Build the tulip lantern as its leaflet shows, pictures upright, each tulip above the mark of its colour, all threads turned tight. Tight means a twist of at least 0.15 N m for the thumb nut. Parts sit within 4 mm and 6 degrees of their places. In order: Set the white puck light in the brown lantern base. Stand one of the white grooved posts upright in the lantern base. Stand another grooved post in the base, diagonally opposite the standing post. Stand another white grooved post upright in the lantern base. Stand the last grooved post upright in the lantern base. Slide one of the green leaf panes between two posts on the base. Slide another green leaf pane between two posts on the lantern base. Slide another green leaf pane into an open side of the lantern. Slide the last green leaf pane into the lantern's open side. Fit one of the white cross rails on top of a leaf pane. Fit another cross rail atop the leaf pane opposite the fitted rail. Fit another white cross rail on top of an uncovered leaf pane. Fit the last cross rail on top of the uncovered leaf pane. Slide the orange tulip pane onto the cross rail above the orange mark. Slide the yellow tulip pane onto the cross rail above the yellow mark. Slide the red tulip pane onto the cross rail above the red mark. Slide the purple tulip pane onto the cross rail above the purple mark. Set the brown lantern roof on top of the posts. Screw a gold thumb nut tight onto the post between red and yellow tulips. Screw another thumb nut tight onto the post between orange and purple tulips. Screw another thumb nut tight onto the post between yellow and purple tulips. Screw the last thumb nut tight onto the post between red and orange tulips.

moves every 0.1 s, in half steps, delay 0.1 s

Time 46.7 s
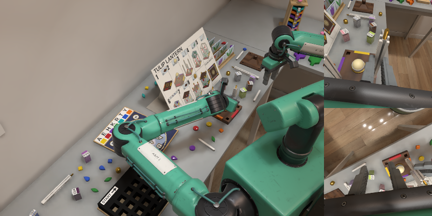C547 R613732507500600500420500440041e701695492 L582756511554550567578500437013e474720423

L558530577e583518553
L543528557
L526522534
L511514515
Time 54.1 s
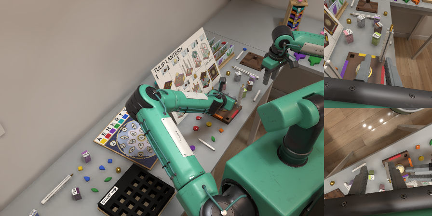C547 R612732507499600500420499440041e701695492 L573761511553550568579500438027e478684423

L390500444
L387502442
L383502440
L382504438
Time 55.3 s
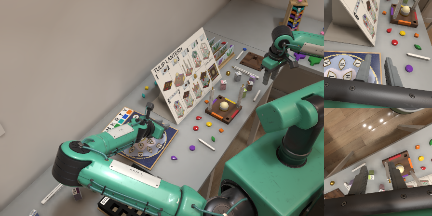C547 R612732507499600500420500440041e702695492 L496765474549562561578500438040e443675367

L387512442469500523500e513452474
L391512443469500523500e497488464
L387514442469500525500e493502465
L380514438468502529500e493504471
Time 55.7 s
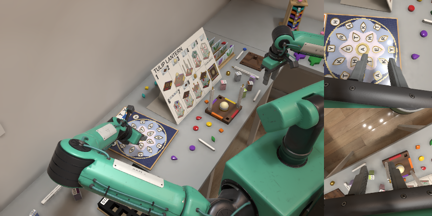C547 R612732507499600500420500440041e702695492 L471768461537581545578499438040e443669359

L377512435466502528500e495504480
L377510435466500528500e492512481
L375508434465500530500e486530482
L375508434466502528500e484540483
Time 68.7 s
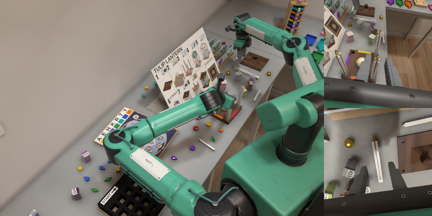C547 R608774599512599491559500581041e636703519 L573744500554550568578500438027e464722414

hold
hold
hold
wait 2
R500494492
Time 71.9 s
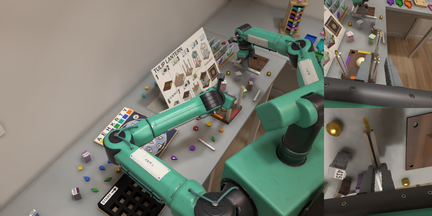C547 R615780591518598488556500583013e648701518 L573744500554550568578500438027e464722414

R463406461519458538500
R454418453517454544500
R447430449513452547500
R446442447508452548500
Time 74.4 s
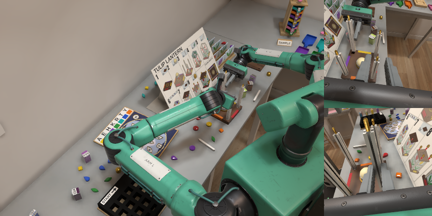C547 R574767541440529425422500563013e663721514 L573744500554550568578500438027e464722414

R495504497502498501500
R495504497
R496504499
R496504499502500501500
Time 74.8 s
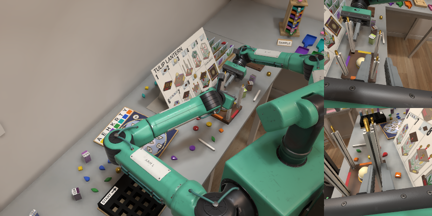C547 R573769541441529425422500562013e661721515 L573744500554550568578500438027e464722414

R497504497
R499506496
R501508498
R501508498
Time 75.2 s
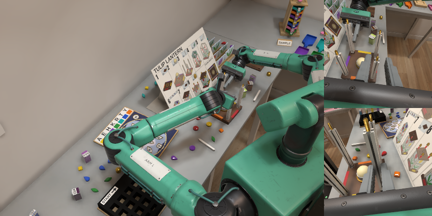C547 R573771541441530425422499562013e661722515 L573744500554550568578500438027e464722414

R499510498
R499514498
R499512498
R501508498
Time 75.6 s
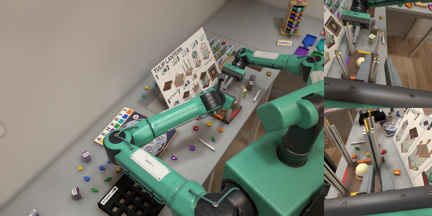C547 R573773541441530425422499562013e660724515 L573744500554550568578500438027e464722414

R501504496
R501502496
R499500498500500500514
R499498498
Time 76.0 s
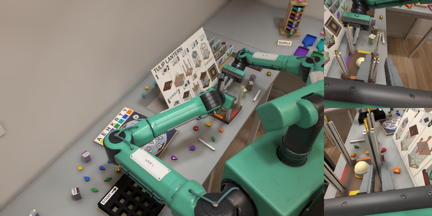C547 R573774541440530425422499562014e660724515 L573744500554550568578500438027e464722414

hold
hold
hold
hold
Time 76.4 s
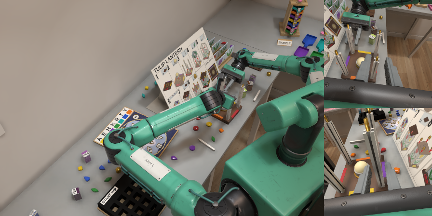C547 R573774541440529425422499562027e660724515 L573744500554550568578500438027e464722414

hold
hold
R501498498
hold
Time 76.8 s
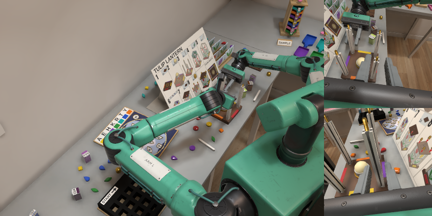C547 R573774541440529425422499562027e659724515 L573744500554550568578500438027e464722414

R499498498
hold
hold
hold
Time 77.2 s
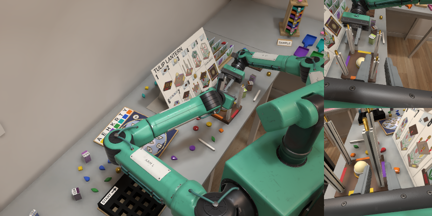C547 R573775541440529425422499562027e659724515 L573744500554550568578500438027e464722414

hold
hold
hold
hold
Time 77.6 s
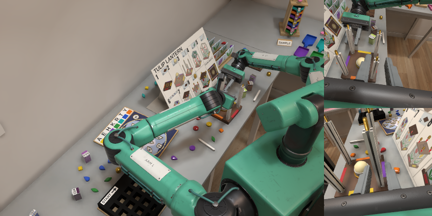C547 R573775541440529425422499562027e659724515 L573744500554550568578500438027e464722414

hold
R508488508 L499478498
R520478520502500499500 L499460498
R532458519508506492500e523466500 L501452496
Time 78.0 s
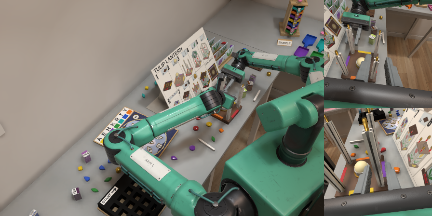C547 R574773543441530425422499562027e660723515 L573741500554550568578500438027e464719414

R544442512516512486500 L501456496
R564440494529520475500 L501468496
R578450477539528463500 Le501484502
R585458468540532457500
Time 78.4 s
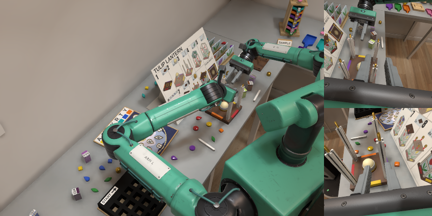C547 R585763544439550439429500571027e682710507 L573734500554550568578500438027e464714414

R587468469537532454513
R586476471534532451500
R588480471533532447500
R593480469529532446500
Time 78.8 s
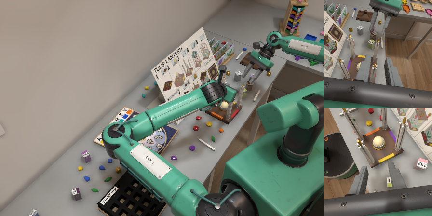C547 R602757538449580468447500585040e699706495 L573734500554550568578500438027e463714414

R600480464525532444500
R605482461520530445500
R603484461516528448500
R580488469510520461500
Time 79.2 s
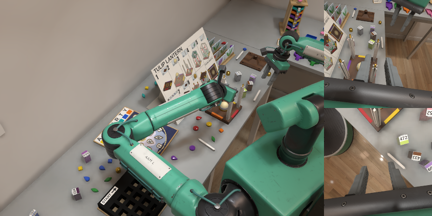C547 R626753529485599496472499596040e713709481 L573734500554550568578500438027e463714414

R551494478504512476500
R524498488
R508498494
hold
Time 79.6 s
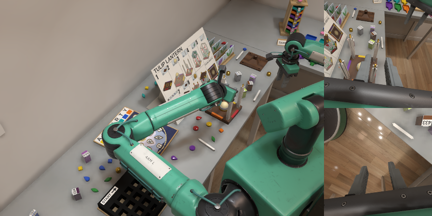C547 R636752526499600500480500598040e714709479 L573734500554550568578500438027e463714414

hold
hold
B499497503
B499491508
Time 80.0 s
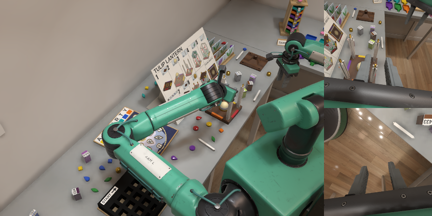C547 R636752526500600500480500598040e714709479 L573734500554550568578500438027e464714414

B498483514
B497476520
B496470525
B495465530
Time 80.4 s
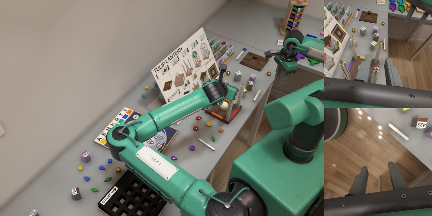C547 R635752533500600500474500597040e716709491 L574734503550550571582500443027e470714412

B494459535
B494454540
B494449543
B494444547
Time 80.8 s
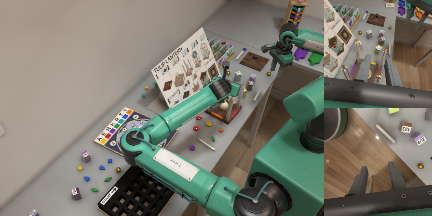C547 R632752547500600500463500593040e718709515 L575734510541550576588500453027e483714407

B493441551
B493438553
B493434556
B493432558
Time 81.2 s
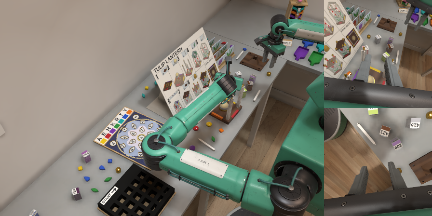C547 R626752565500600500448500586040e716709548 L575734520528550582595500468027e501714403

B493432558
B492431559
B492431559
B493431558
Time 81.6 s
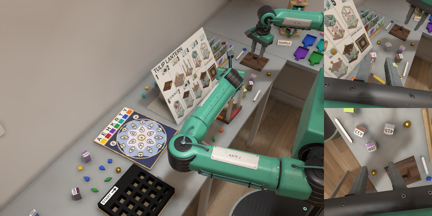C547 R615752585500600500434500575040e707709583 L574734530513550586599500485027e522714402

B493433556
B493435556
B493438554
B493442550
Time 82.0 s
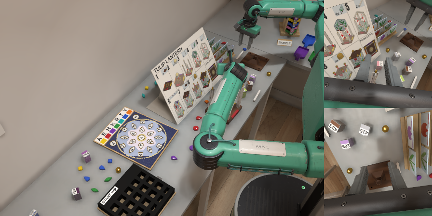C547 R603752601500600499422500562040e692709615 L571734540498550587600500502027e541714404

B494446546
B494449543
B494454539
B495460534
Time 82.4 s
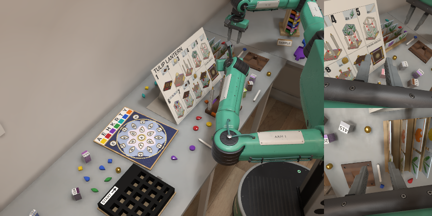C547 R592752611500600499415500553040e681709633 L567734547488550586599500514027e553714408

B496466529
B496472524
B497479519
B498486513
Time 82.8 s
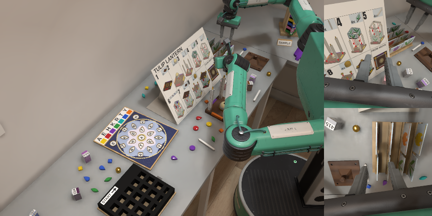C547 R583752617500600499411500545040e668709649 L564734551480550584597500523027e564714412

B499492507
hold
hold
hold
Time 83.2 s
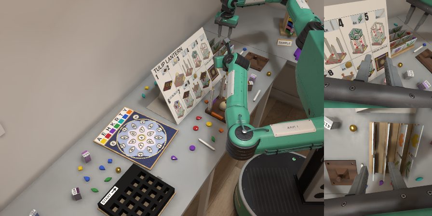C547 R582752618500600499410500544040e666709651 L564734552479550584597500524027e565714413

R502498499
hold
hold
hold
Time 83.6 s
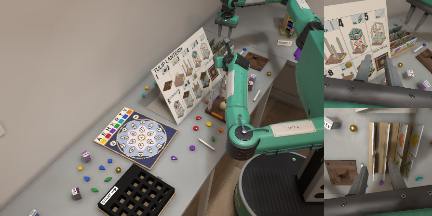C547 R582752618500600499410500544040e667709651 L564734552479550584597500524027e565714413

R509512496500506500500 L496486491494500498500
R518530496500514500500 L488476482485500496500
R525556498502522501500 L468472463467500493500
R529574499502528501500 L451476442451500489500
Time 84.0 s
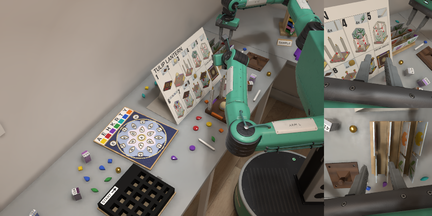C547 R585759617500600500415500552040e670710651 L560730548481561577597500524027e565702412

R526562496500522500500 L442486429442500485500
R519540497500514500500 L439498424438500484513
R509518496 L438506422436500483500
R505504497500502500500 L438508420436500483500
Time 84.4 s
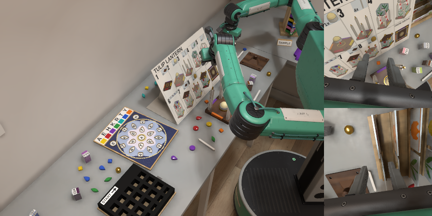C547 R589769617500600500422500562040e674711651 L546730532489590542597500524040e567687417

L438510420440500484500
L439508424446498486500
L454504440461498492500
L471502461476500496500
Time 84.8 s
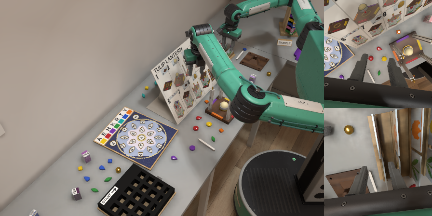C547 R589770617500600500422500562040e674711651 L534731518499600505597499524040e568681427

L487502480488500499500
L498500491
hold
hold
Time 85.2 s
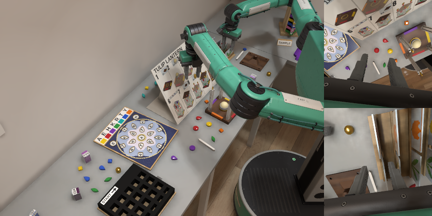C547 R589769617500600500422500562040e674711651 L532732515500600500597500524040e568681429

R506502510500500500479
R512506524
R523514539
R527524546e539514494
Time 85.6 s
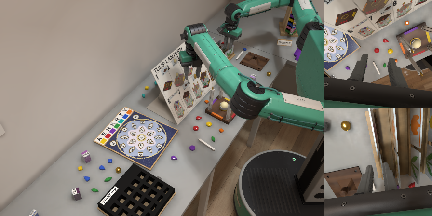C547 R590771621500600500422500562019e676711651 L532732515500600500597500524040e568681429

R519532532e523508498
R508536510e504502499
R502530499e495496503
R501518498e494498500
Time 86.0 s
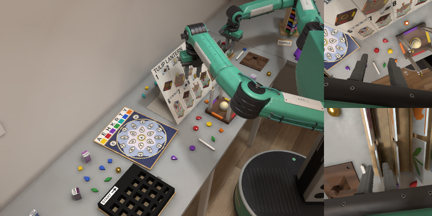C547 R593779627500600500422500562019e682712650 L532732515500600500597500524040e568681429

R502510499e496502501
R501502498e496500501
Re498500501
hold
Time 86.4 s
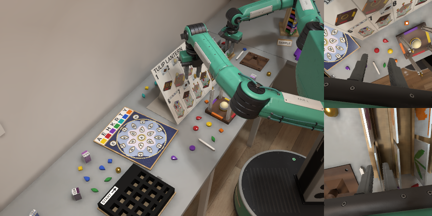C547 R593781627500600500422500562019e682713650 L532732515500600500597500524040e568681429

R502498499
R502498499500500500481
L502498499
hold
hold
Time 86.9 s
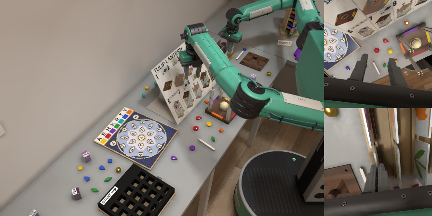C547 R593781627500600500422500562002e682713650 L532732515500600500597500524040e568681429

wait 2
R502482499
R501462498
R501434496
R500412492
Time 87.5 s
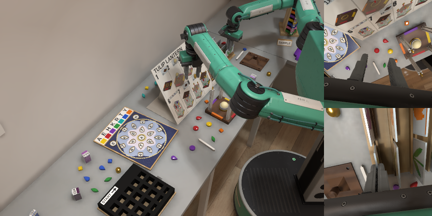C547 R593775627500600500422500562002e682713650 L532732515500600500597500524040e568681429

R499406487
R499406479
R498402462
R496396443
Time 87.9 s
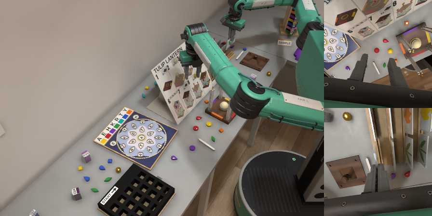C547 R593755623500600500422500562002e679712650 L532732515500600500597500524040e568681429

R495400424
R495410410
R493428399
R492440390500500500500
